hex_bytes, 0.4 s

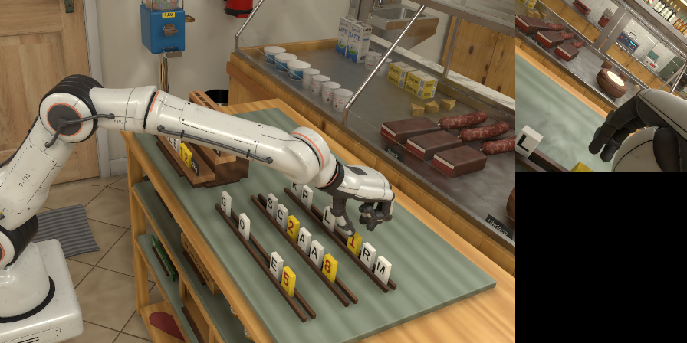R 264 682 958, 20 97 10, 86 -23 46, 24, tips 21 44 176, 33 89 178, 9 89 178, -14 57 94, -31 55 84. Base. Camera 784, 3 51 86, 100 -6 0

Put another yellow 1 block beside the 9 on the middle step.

809800802800800800D2B800800800800800800800800800800800800800800800800800800
